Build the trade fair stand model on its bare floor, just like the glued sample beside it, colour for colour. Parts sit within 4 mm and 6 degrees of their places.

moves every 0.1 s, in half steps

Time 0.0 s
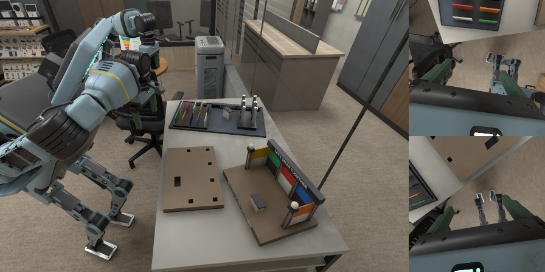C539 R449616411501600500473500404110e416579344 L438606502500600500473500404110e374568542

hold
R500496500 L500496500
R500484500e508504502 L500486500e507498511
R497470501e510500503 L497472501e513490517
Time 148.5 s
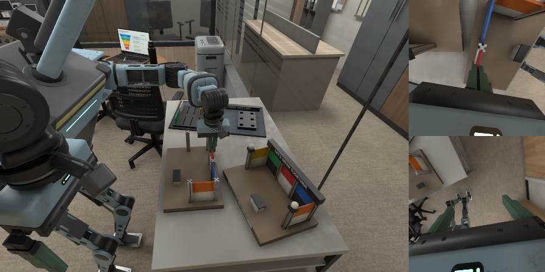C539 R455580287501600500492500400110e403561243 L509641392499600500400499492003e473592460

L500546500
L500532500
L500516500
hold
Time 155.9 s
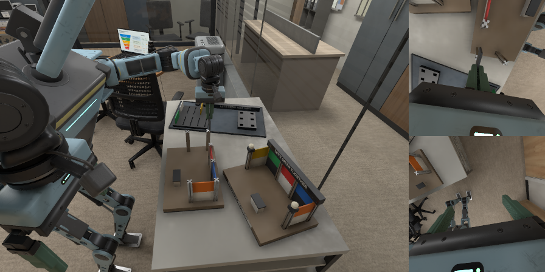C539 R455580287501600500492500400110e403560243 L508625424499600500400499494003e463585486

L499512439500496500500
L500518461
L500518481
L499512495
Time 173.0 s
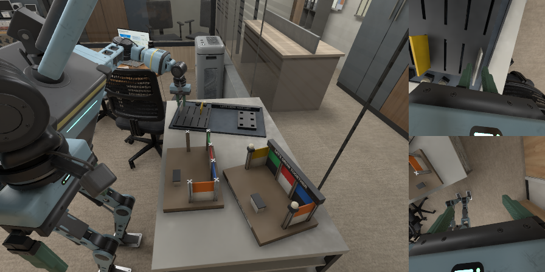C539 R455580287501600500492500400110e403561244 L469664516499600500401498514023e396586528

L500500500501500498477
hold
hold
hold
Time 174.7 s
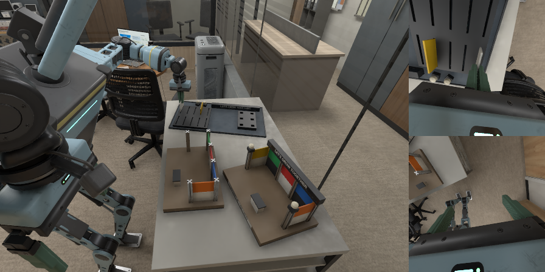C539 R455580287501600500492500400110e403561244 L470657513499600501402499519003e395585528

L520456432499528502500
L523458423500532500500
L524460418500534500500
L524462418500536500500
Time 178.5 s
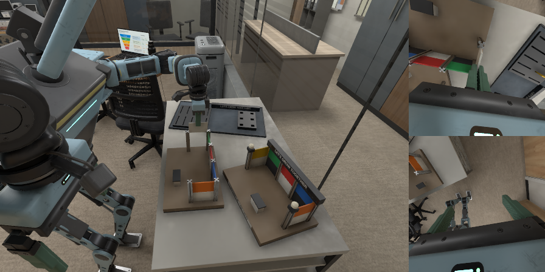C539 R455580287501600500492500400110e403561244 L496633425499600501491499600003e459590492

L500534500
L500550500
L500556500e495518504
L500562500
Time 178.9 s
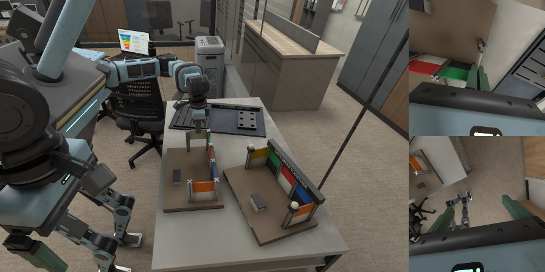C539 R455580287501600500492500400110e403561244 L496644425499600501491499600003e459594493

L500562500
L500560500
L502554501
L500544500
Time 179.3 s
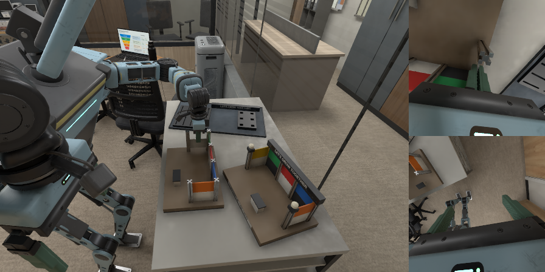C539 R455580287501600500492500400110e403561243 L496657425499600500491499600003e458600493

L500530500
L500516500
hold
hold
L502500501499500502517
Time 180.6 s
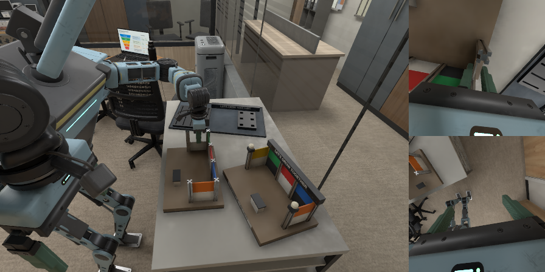C539 R455580287501600500492500400110e403561243 L496655427499600500489500599020e457600494

L502474559500474500500
L501480575500466500500e460482551
L500486584500462500500e458480550
L502490585500462500500
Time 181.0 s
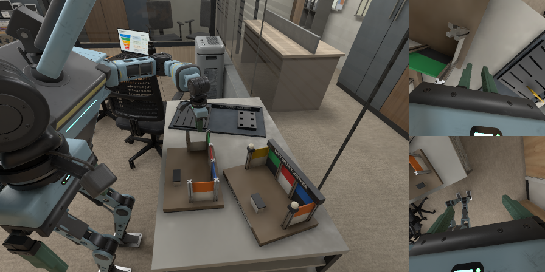C539 R455580287501600500492500400110e403561244 L496650442499600500467500594023e449596504

L503494584500462500500
L503496584500462500500
L503500584502462501500
L503500584502462501500
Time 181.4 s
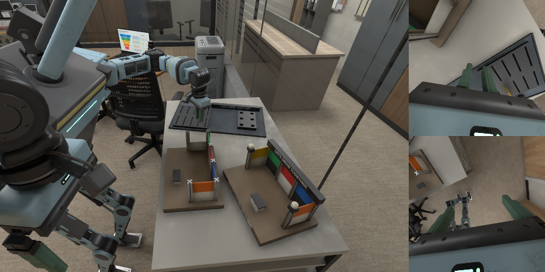C539 R455580287501600500492500400110e403561244 L497649458499600500444500583023e440595512

L503500584500462500500
L502502585500462500500
L502504585501462498500
L503504584501464498500
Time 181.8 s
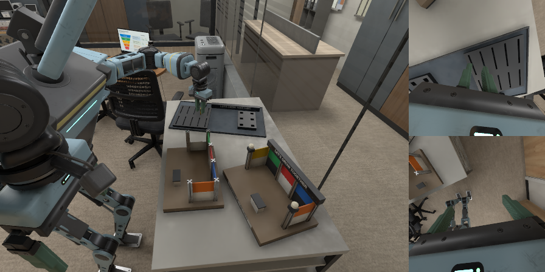C539 R455580287501600500492500400110e403561244 L497650479499600500421499561023e431594518

L503506584500464500500e469490516
L503508584500462500500e473488514
L503512584502462501500
L501516583502464501500
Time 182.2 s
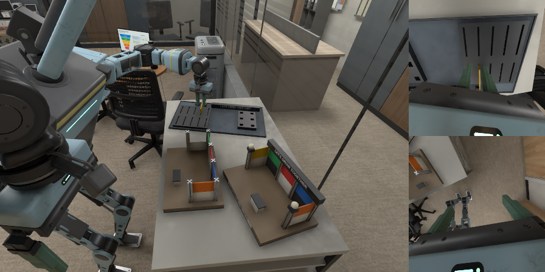C539 R455580287501600500492500400110e403561244 L498652497499600500407499537023e425592521

L504518575500466500500
L503522565500472500500
L502522543501480498500
L500520523503490499500
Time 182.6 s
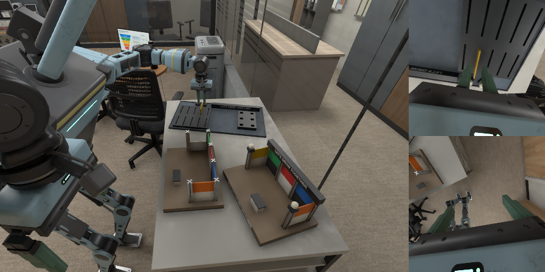C539 R455580287501600500492500400110e403561244 L499655510499600500402499518023e423593522

L499512509502496501500
hold
hold
hold
hold
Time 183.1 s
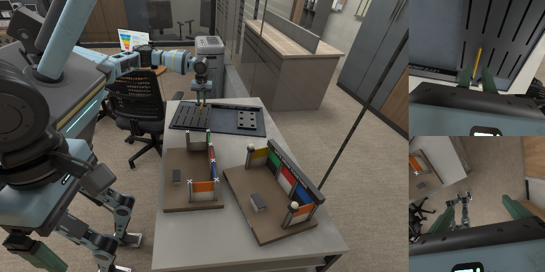C539 R455580287501600500492500400110e403561244 L498658511498600501401498515023e423593522

L503514499
L503528499
L500532500
L500526500
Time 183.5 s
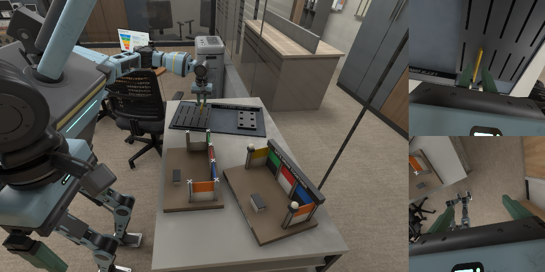C539 R455580287501600500492500400110e403561244 L499662511498600501401498515023e423594521

L500516500
hold
hold
L500500500500500500477
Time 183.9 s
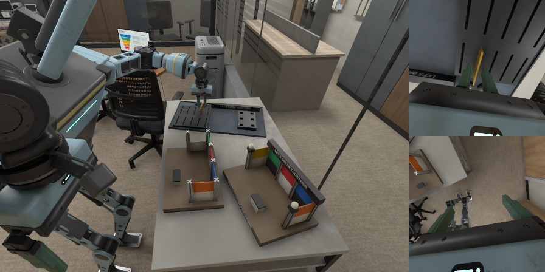C539 R455580287501600500492500400110e403561244 L499664511498600501401498515023e424595521

hold
hold
hold
hold
hold
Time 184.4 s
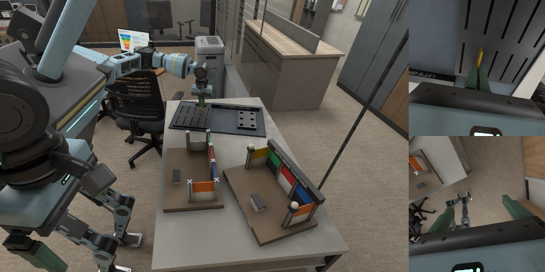C539 R455580287501600500492500400110e403561244 L499664511498600501401498515003e424595521

L500484500
L499468497
L499458486500506500500
L499456467500514500500
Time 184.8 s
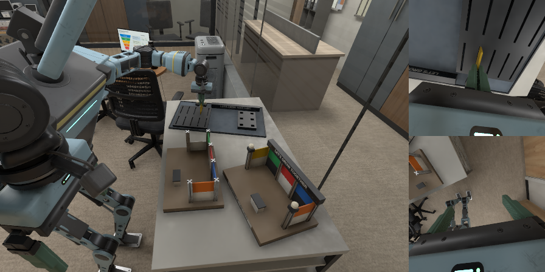C539 R455580287501600500492500400110e403561244 L499659510499600501401499516003e423594522

L496452444500526500500
L496452425500534500500
L499454417500536500500
L498458415500538500500e522490490
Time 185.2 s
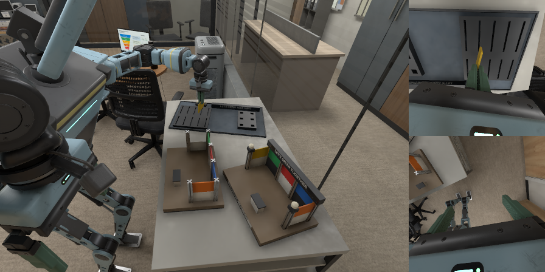C539 R455580287501600500492500400110e403561244 L498650498499600501406499535003e425592521

L498462415499538502500e526488488
L497464416499538502500
L497468416500538500500
L497468416498538499500
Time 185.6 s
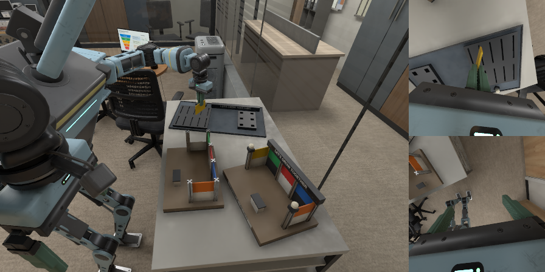C539 R455580287501600500492500400110e403561244 L498640477499600501422499563003e432591517

L497468416499538502500
L498468415500538500500
L498472415500538500500
L497474416500538500500e548490463
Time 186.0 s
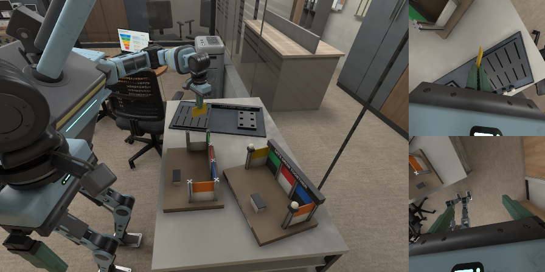C539 R455580287501600500492500400110e403561244 L497634459500600501443499582003e441590511

L498474415500536500500e546486462
L498476415499536502500
L497480416499538502500
L499484417498538499500
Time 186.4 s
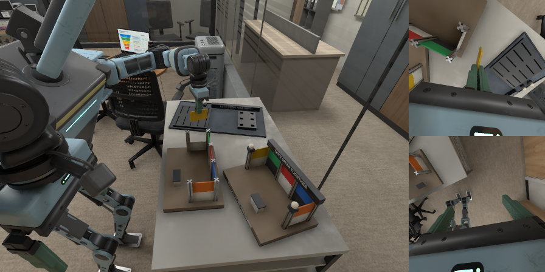C539 R455580287501600500492500400110e403561244 L496629441499600501468499595003e452588502

L497488424498534499500
L498496433500530500500
L500506453500520500500
L499512474500512500500
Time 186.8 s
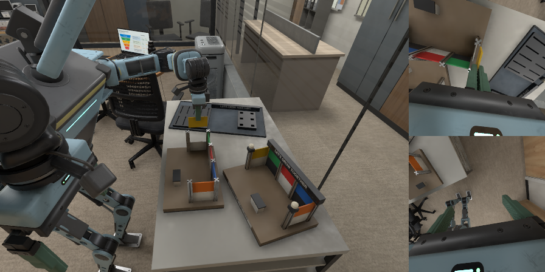C539 R455580287501600500492500400110e403561244 L496628426500600501489499599003e459588493

L499510490
L499504497
hold
hold
L500504500
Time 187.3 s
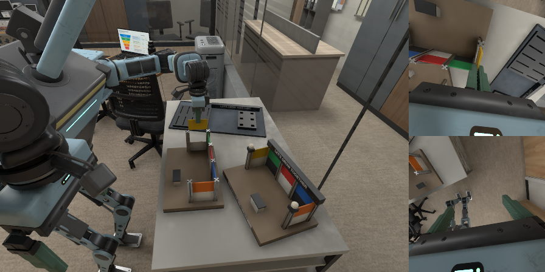C539 R455580287501600500492500400110e403561244 L496629425500600501492499600003e460589492

L500510500
L500510500
L500508500
L500508500e499496502
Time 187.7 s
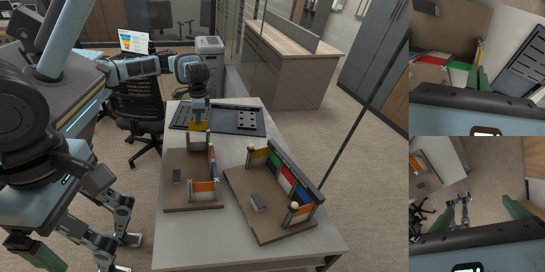C539 R455580287501600500492500400110e403561244 L496631425500600501491499600003e460590492

L500510500
L500508500
L500508500
L500506500
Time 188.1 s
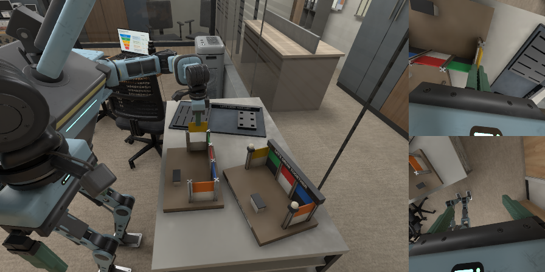C539 R455580287501600500492500400110e403561243 L496633425500600501492499600003e459590492

hold
hold
hold
L500516500
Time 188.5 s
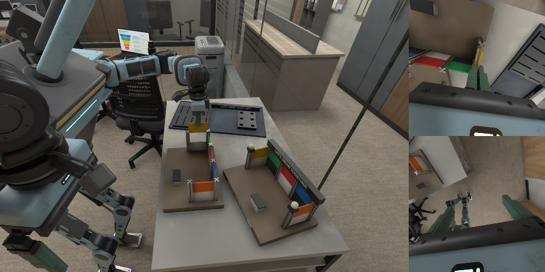C539 R455580287501600500492500400110e403561244 L496633425500600501492499600003e459590492

L500534500
L500550500
L500552500
L502544501
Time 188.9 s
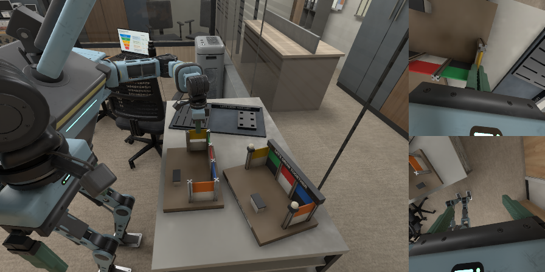C539 R455580287501600500492500400110e403561244 L496644425499600501492499600003e459595492

L500532500
L500516500
L500506500
hold
hold
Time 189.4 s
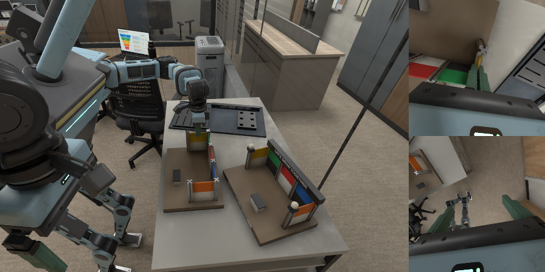C539 R455580287501600500492500400110e403561244 L496647425499600501492499600003e458597493

L500502500500500500517
hold
hold
hold
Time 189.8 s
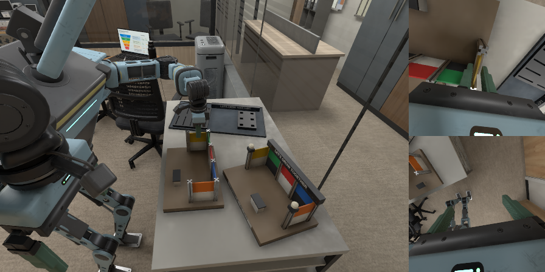C539 R455580287501600500492500400110e403561244 L496647425499600501492499600020e458597493

L500494500
L500486500
L500476500
L500466500
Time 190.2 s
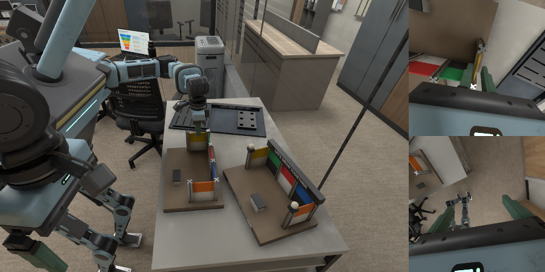C539 R455580287501600500492500400110e403561244 L496643425500600500492499600020e459596493

L500464500
L500468500
L500478500
L500490500
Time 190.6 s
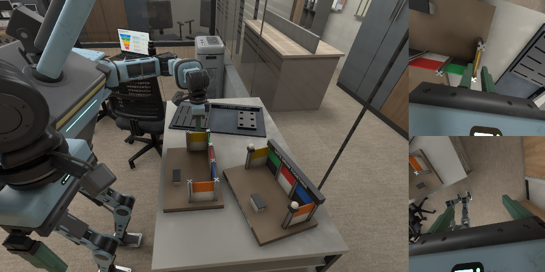C539 R455580287501600500492500400110e403561244 L496637425500600501492499600020e459593492

hold
hold
B500502498
B500506494
B500511488
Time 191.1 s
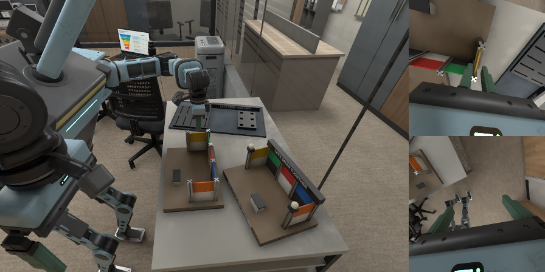C539 R455580287501600500491501400110e402561244 L496637425499600501492499600020e460593493

B500517482
B500522477
B499527472
B499531468
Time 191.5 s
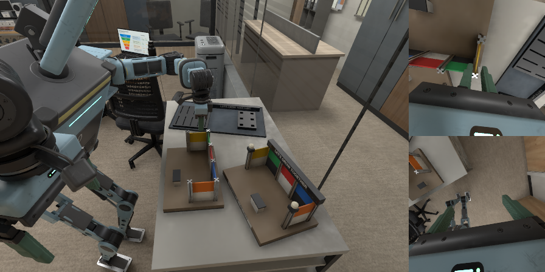C539 R450580290501600500485501401110e393561251 L499637425499600501498499600020e468593495

B500533464
B500535462
B500536462
B500536462
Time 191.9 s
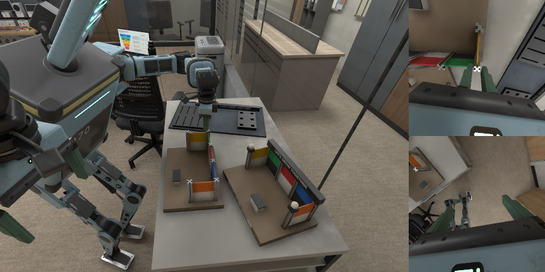C539 R440580297501600500473500404110e380561264 L505637426500600501510499599020e481593498

B500535463
B500532465
B500529468
B500526473
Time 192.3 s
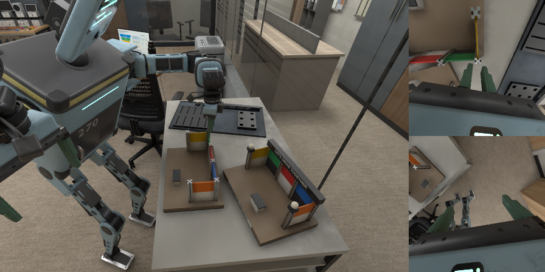C539 R432580305501600500463500407110e369561278 L510637425500600501520499598020e494593500

B500521478
B500516483
B500510489
B500504495
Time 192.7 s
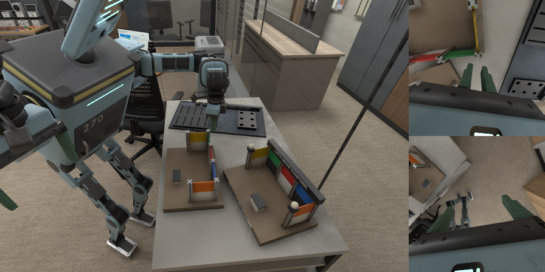C539 R428580309501600500458500409110e364561285 L513637425500600501526499597020e501593500

hold
hold
hold
hold
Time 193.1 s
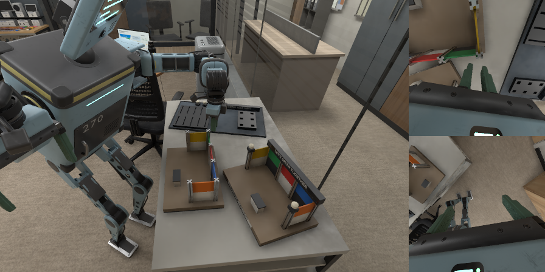C539 R428580308501600500458500409110e364561285 L513637424500600501526499597020e501593500

L503492511500490500500
L503486523500480500500
L505488534500470500500
L507496539500464500520
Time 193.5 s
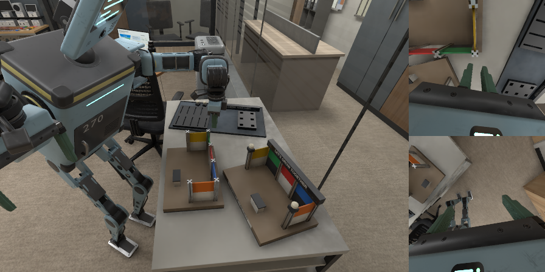C539 R428580309501600500458500409110e364561285 L514635429500600501513499599020e500592504

L507500539500462500500
L507502539500462500500
L507504542500462500500
L507504542500464500500
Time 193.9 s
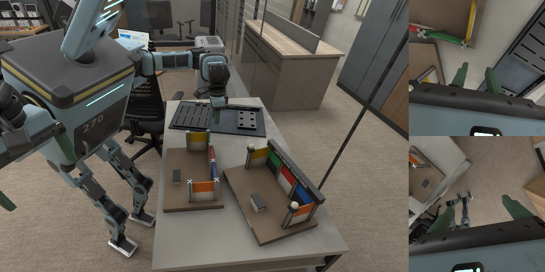C539 R428580309501600500458500409110e364561285 L515635436500600500488500599040e497592512

L507506542500464500500
L507506539500462500500
L507506539500462500500
L508506540500462500500
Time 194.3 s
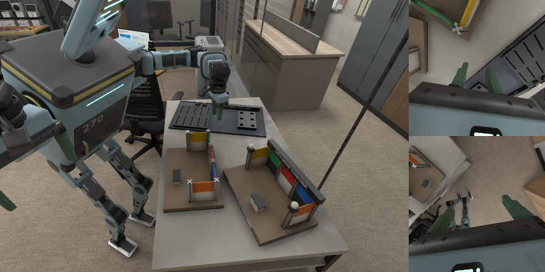C539 R428580309501600500458500409110e364561285 L517637446500600500457500590040e493593519

L507508542499462502500
L506508541499462502500e479492534
L506508541500464500500
L508508540501464498500
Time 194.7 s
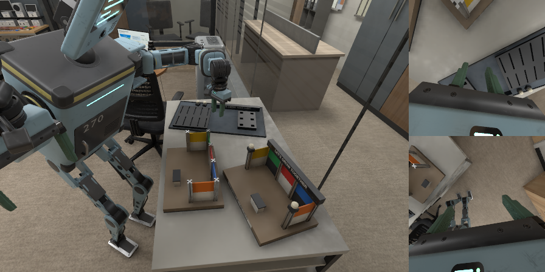C539 R428580309501600500458500409110e364561285 L518638455500600500434500575040e489592527

L508510540500462500500
L507510542500462500500
L506510541500462500500
L507510539500462500500
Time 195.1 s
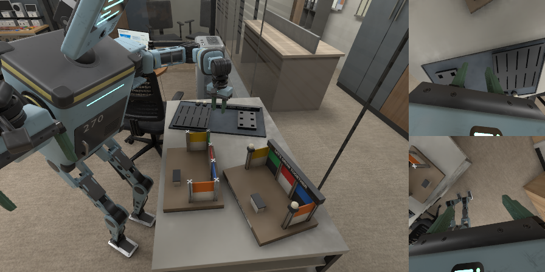C539 R428580309501600500458500409110e364561285 L520640463500600500417500556040e484592533

L508510540500464500500
L508510540500464500500
L507510542500462500500
L507510542500462500500
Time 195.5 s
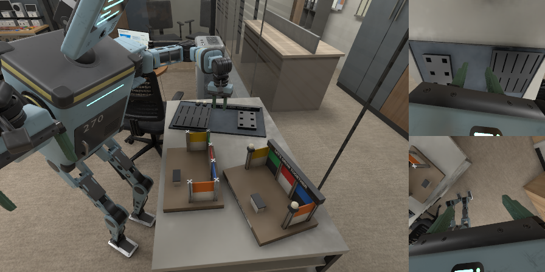C539 R428580309501600500458500409110e364561285 L522643473500600500404500528040e479592538

L507510539500462500500
L507510539500462500500
L507512542502462501500
L507512542500464500500
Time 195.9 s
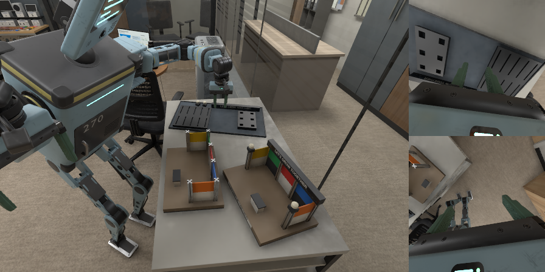C539 R428580309501600500458500409110e364561285 L523645482500600500400500499040e475591542

L508512540500464500500
L508512540500462500500
L507512539500462500500
L506512541500462500500
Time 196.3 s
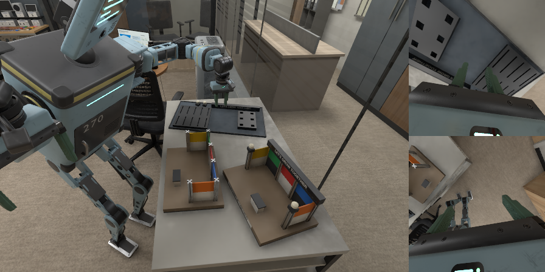C539 R428580309501600500458500409110e364561285 L525647489500600500403500475040e470590546

L507512542500462500500
L507514542500462500500
L507514539500464500500
L507514539500464500500
